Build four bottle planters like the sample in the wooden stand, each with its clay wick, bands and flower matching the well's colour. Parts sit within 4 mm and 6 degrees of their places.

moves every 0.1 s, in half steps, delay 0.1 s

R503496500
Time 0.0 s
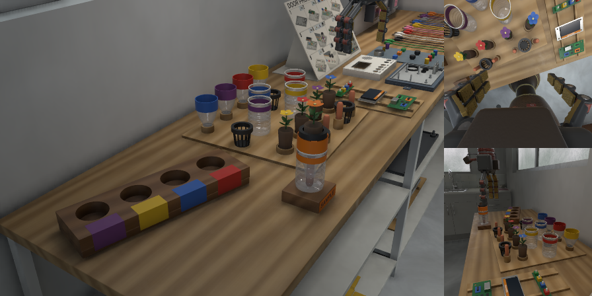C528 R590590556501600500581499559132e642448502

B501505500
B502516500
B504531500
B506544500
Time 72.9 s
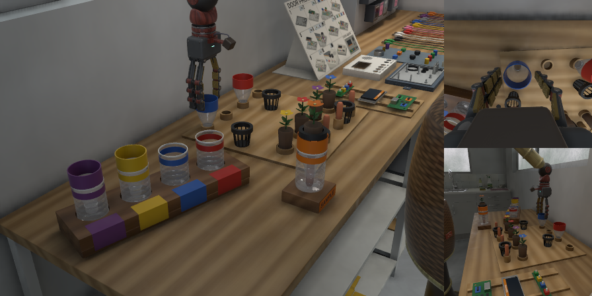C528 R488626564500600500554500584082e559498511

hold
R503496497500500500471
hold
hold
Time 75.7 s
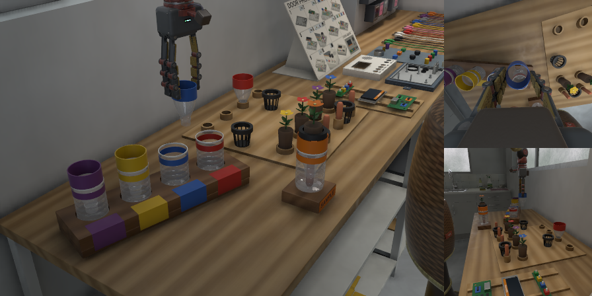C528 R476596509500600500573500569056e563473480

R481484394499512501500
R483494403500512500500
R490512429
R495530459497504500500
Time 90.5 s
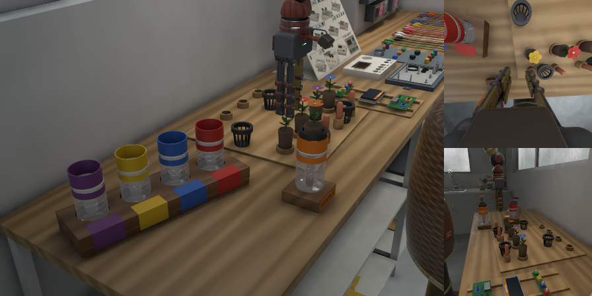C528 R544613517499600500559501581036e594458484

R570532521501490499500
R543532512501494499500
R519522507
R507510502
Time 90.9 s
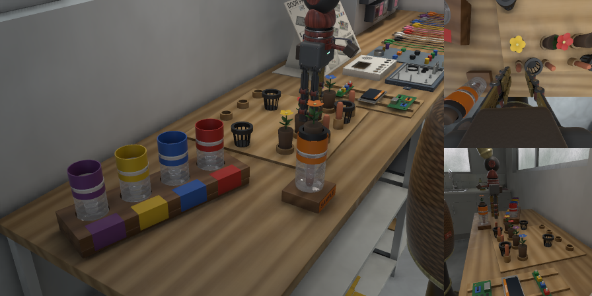C528 R554620520500600500555500584036e595460488

hold
R504496499
hold
hold
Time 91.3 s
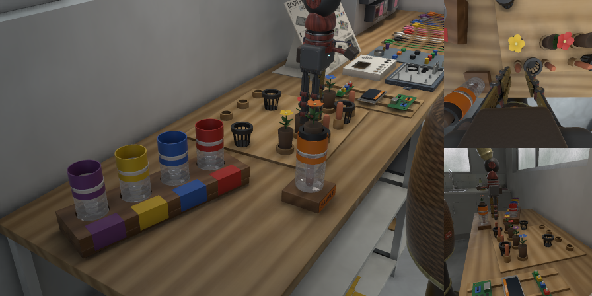C528 R554620520500600500555500584036e595460488

hold
R500496500
hold
R503496500
hold
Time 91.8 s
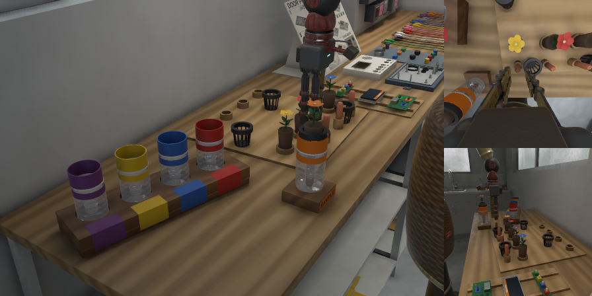C528 R554620520500600500555500584036e595460488

hold
R503508500
R501518499
R501530499
R500536500500498500500
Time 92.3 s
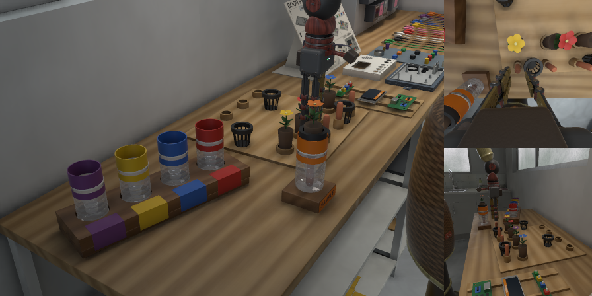C528 R554624520500600500555500584036e592462490

R503532500
R504522499
R504508499
hold
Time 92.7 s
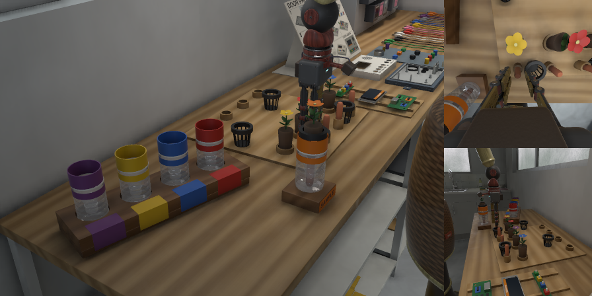C528 R554630520500600500554500584036e589466492

hold
R503498500500500500477
hold
hold
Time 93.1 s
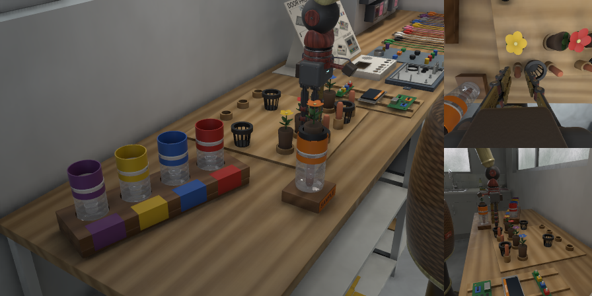C528 R554630520500600500554500584036e589466492

hold
R501496499
hold
hold
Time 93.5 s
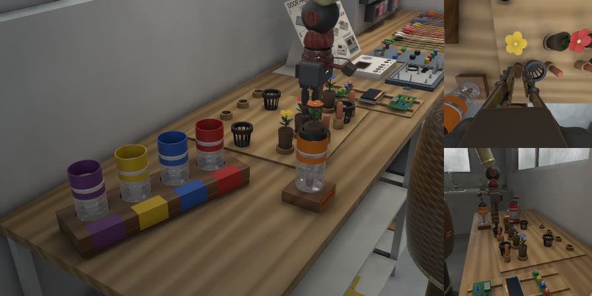C528 R554630520500600500554500584017e589466492

R503496500
R503494500
R503480500
R503464500
R503448500
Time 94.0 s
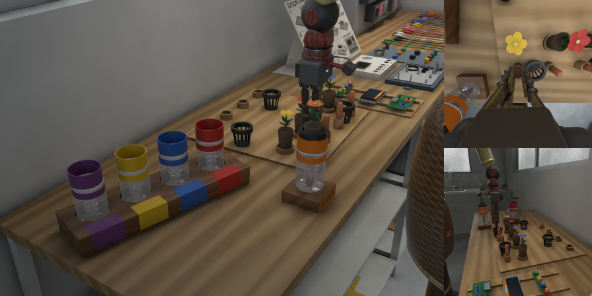C528 R554629520500600500554500584016e590465492

R503442497
R501434499
R497428497
R486414491499502501500
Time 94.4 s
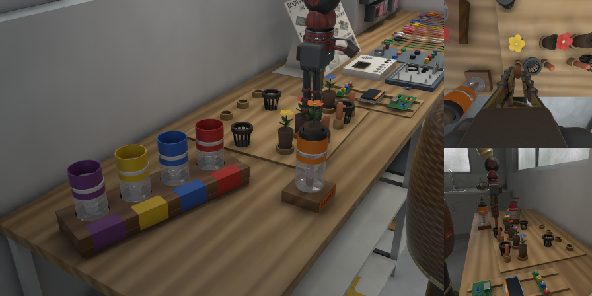C528 R554617520500600500554500584016e597458486

R471404483499504501500
R451406472499504499500
R434422462499504499500
R416446454500506500500
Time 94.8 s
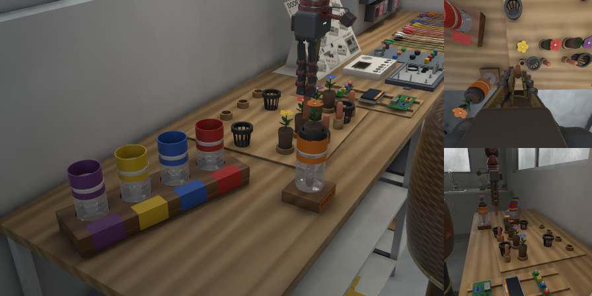C528 R546597516500600500556500583016e604449476

R407466449499508501500
R404480446499508501500
R404488446499508501500
R405492445499508501500
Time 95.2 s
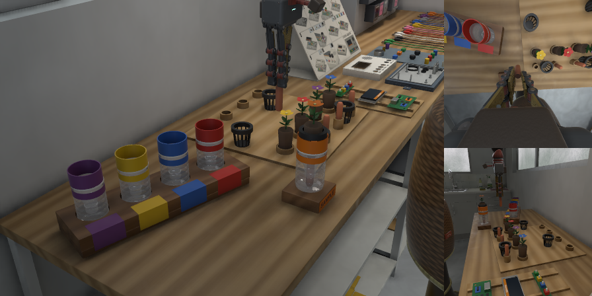C528 R529591507501600501560499580016e598450473

R405492445497508503500
R404492446498508504500
R403492445500508503500
R403494445499508501500
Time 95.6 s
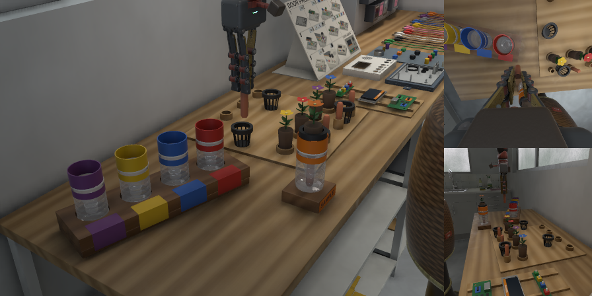C528 R506590495500600500565499576016e583456470

R403494445499508501500
R404494446500508503500
R405492445500508503500
R405492445500508503500
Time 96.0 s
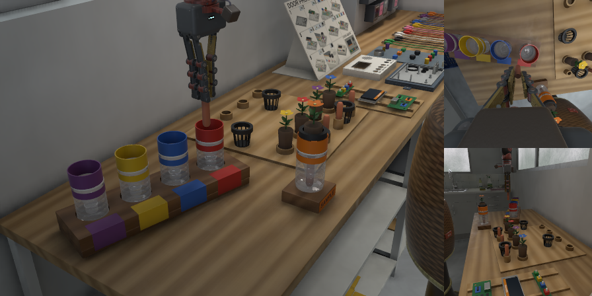C528 R487589485501600500569499573016e573461467

R404492446499508501500
R405492448499508501500
R404492446500508503500
R407492446500508503500
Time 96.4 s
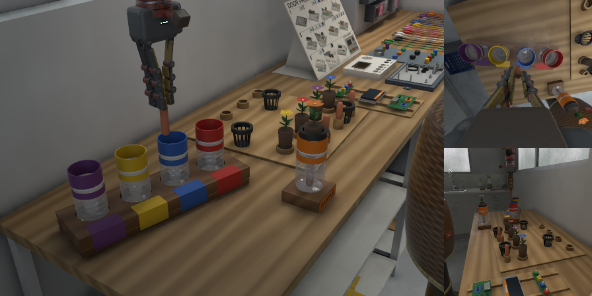C528 R464588472501600500573499568016e557474461

R408494445500508503500
R407496446500508503500
R408502448500506503500
R418512453499506501500
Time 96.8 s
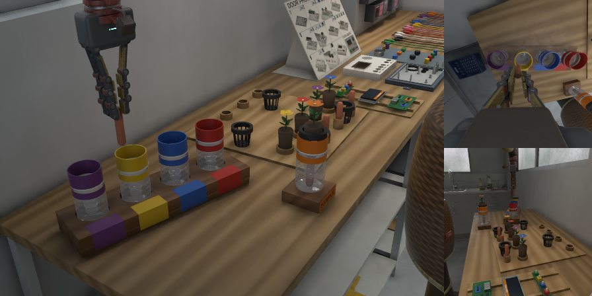C528 R446588462501600501577499564016e546485457

R434522462499506501500
R464534478
R489542491
R504548499
